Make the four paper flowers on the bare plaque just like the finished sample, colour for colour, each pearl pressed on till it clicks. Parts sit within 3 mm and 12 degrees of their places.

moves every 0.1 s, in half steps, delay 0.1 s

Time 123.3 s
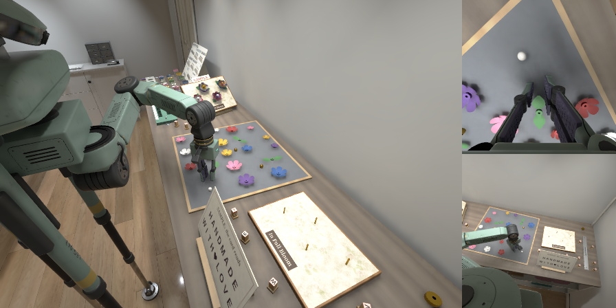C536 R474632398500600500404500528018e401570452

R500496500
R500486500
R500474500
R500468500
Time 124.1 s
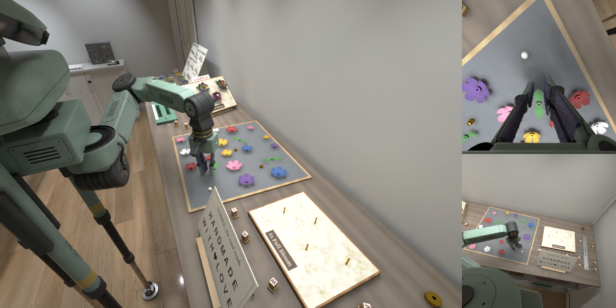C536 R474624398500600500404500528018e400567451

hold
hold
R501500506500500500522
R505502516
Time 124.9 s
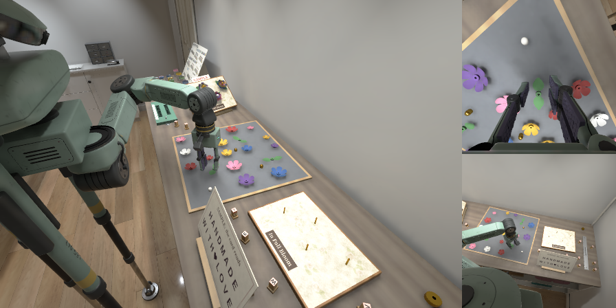C536 R476624405500600500404500526040e398569451

R509502539500498500500
R506502525
R503500510
hold
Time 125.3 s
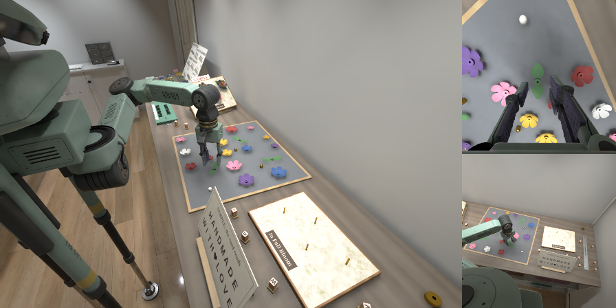C536 R477624412500600499403500525040e396571451

hold
R500512500
R500524500
R500532500
R500532500
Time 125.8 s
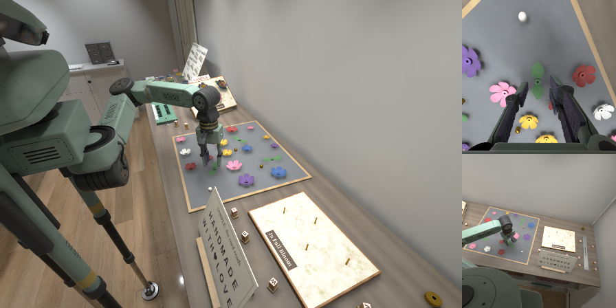C536 R477627413500600500403500525040e396572452

R500526500
R500516500
R500506500
hold
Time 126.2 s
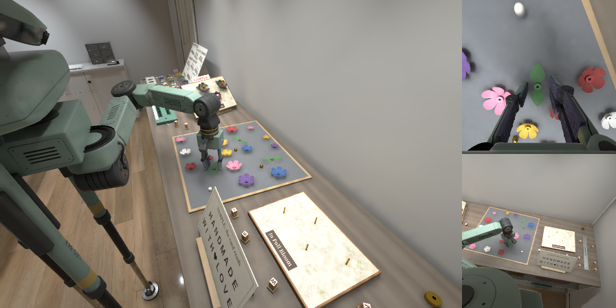C536 R477632413500600500403500525040e396574452

hold
R500500500500498500478
hold
hold
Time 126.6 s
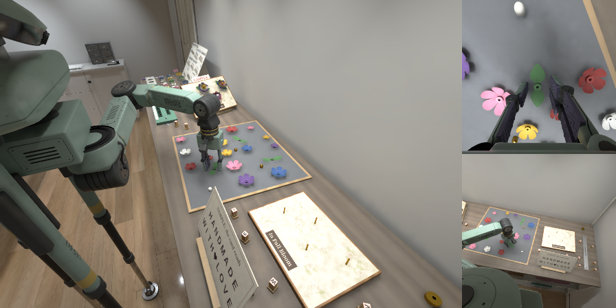C536 R477632413500600500403500525039e396574452

hold
hold
hold
R500494500
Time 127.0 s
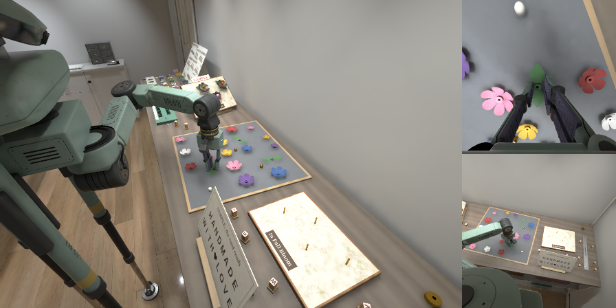C536 R477632413500600500403500524019e396574452

R500486500
R500476500
R500468500
R500466500
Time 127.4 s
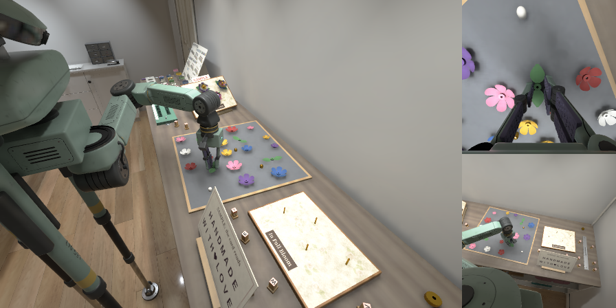C536 R477629413500600500403500524019e396573452

R500472500
R500482500
hold
hold
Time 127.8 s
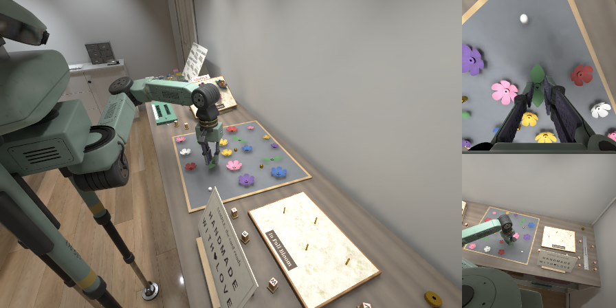C536 R477623413500600500403500525019e396570451

hold
R507496493500502500500
R518490482
R533482463500504500500
R547476448500506500500
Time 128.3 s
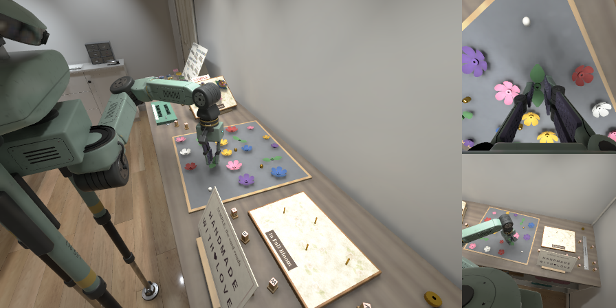C536 R479622411500600500403500525019e398570451

R562472431500508500500e594462486
R574472420500508498500
R578478413500508498500
R578488415500508498500e621496473
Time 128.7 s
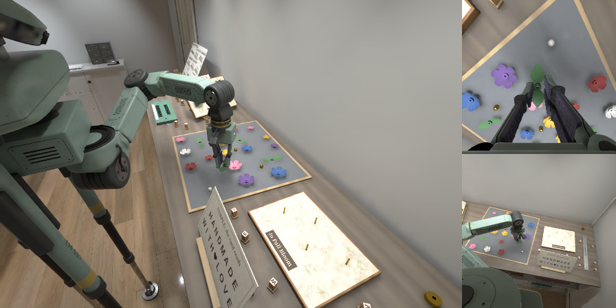C536 R491617398500600500405500530019e416563449

R580494413500510500500e629516470
R578500415500510500500e618514461
R578500415500508500500
R578500413500508498500
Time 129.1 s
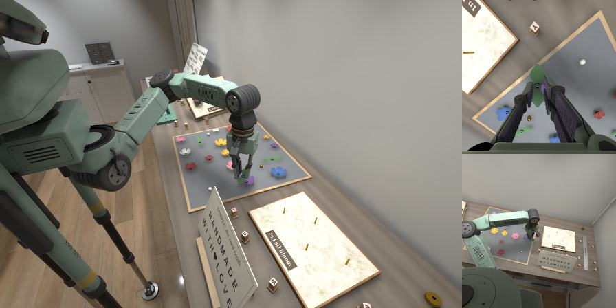C536 R507616380499600500407499536019e442563442

R580500413498510498500
R580502413498510498500
R578500415500508498500
R578500413500508498500
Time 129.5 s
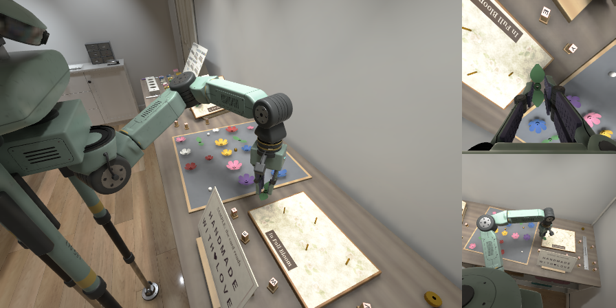C536 R523616362499600500409499542019e462563428

R580500413500510498500
R580500413498510498500
R580500413498510498500
R578502419500508498500
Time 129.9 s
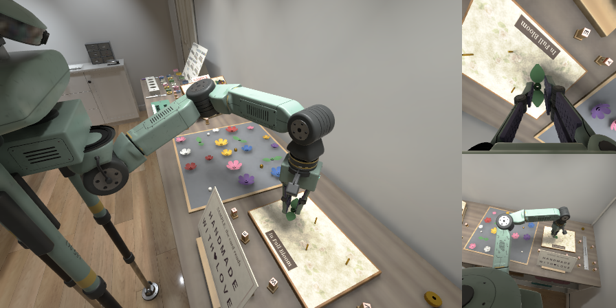C536 R539615344499600500412499548019e479564409

R569500430500508498500
R558500439
R542500460500504496500
R524502476
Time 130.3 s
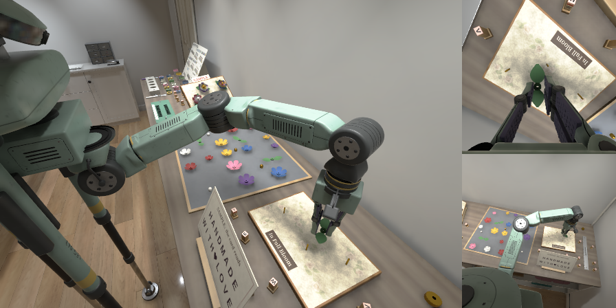C536 R553615328499600500415499552019e489567389

R513500491498502498500
hold
R502500502
hold
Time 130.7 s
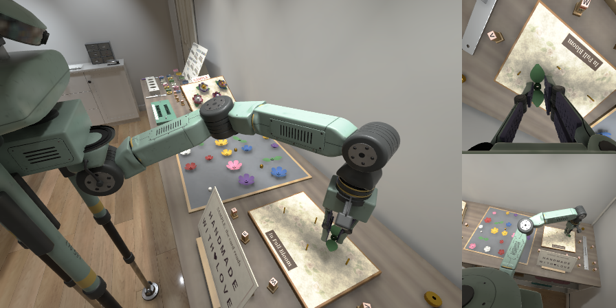C536 R557615325500600500416500554019e490567385

R500500500
R505500494
R511502487
R522506476
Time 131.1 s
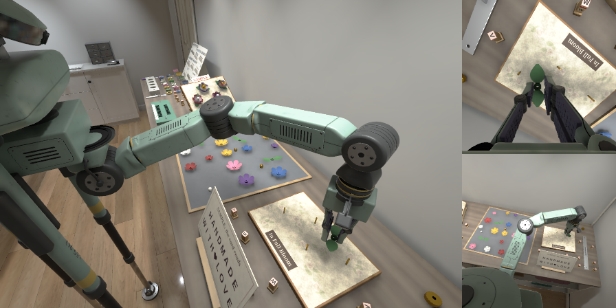C536 R557615325500600500416500554019e490567385

R531510469
R531516465
R525518470
R516518481
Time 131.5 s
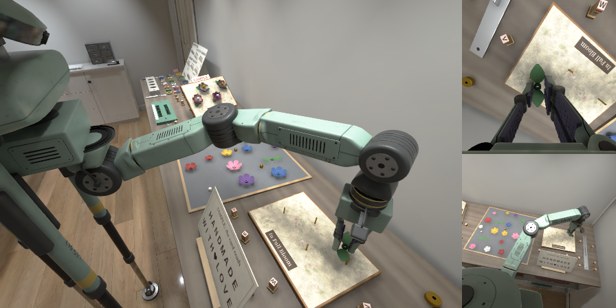C536 R562617319500600500416500554019e493570375

R509514493
R504508498
hold
hold
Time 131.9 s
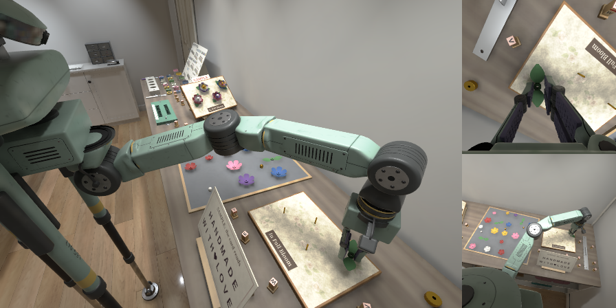C536 R565620317500600500416500554019e493572371

R498506500
R498512498
R500514498
R500510500
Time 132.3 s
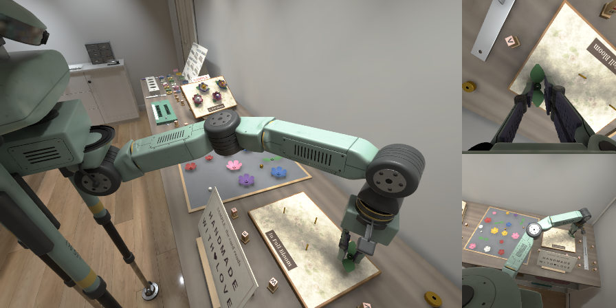C536 R564622316500600500416500554019e494572372

R500510500
R500512500
R500518500
R500526500
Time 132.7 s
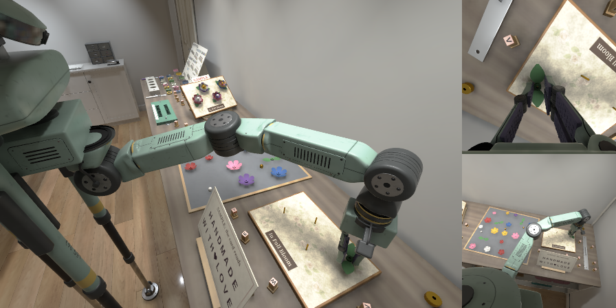C536 R564624316500600500416500554019e494573372

R500528500
R500522500
R500512500
hold
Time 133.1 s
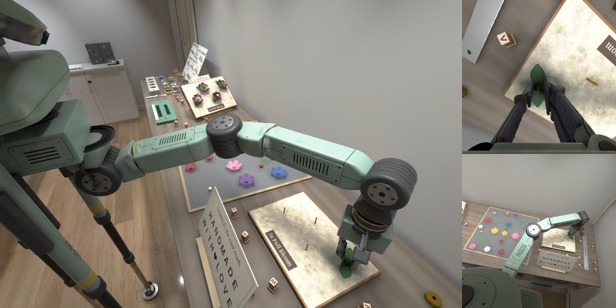C536 R564629316500600500416500554019e494576373

hold
hold
R500500500500500500513
hold
hold
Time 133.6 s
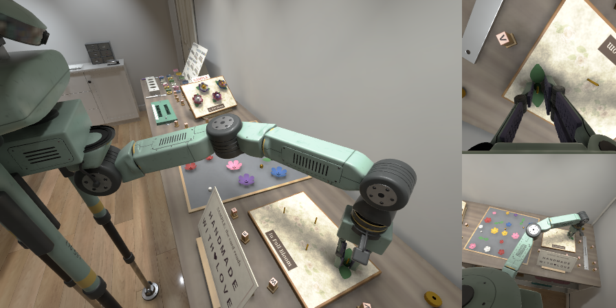C536 R564629316500600500416500554020e494576373

hold
hold
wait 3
R500490500
R500476502
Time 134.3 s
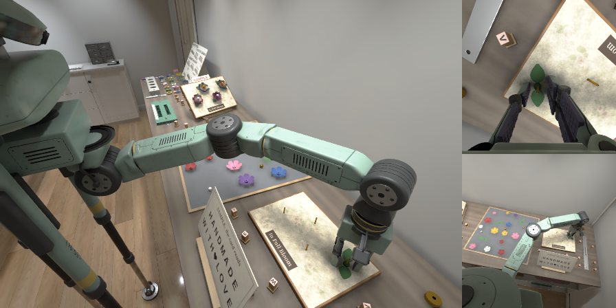C536 R564629316500600500416500554032e494576373

R497458506
R495448516500500500537
R488452543500496500500
R482468571500494500500
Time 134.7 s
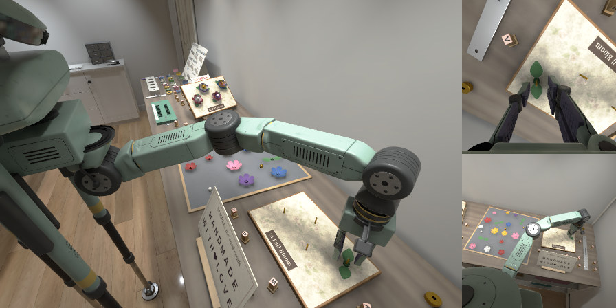C536 R564622318500600500416500554033e493572374

R473484594500492500500
R468494608500490502500
R468498612500490502500
R468500614500490502500
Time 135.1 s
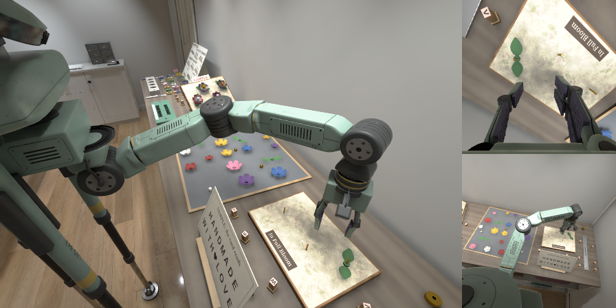C536 R559617335501600500413501549062e489568391

R468500610500490500500
R468500612502490500500
R468500612502490502500
R468500612500490502500
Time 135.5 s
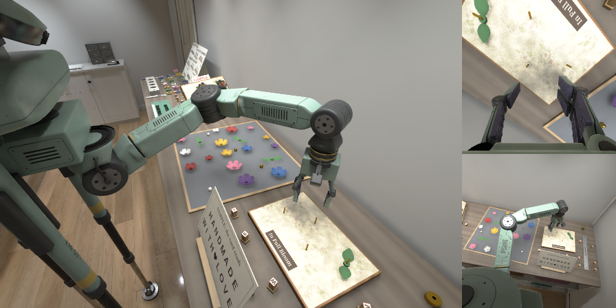C536 R552617358501600500410501543069e479567411

R468500614500490502500
R466500613500490502500
R466502611500490502500e439492557
R468508606500490500500e441496551
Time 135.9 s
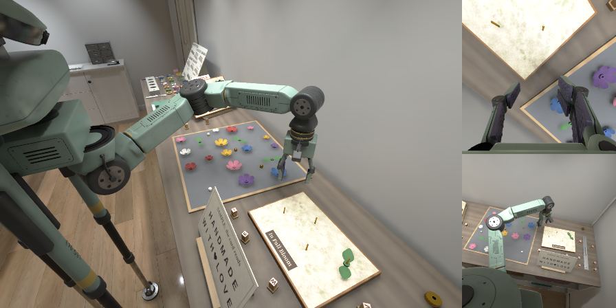C536 R545617381501600500407501536069e467567426

R474518590502492500500
R482528571502494500500
R490530541500496502500
R494526518
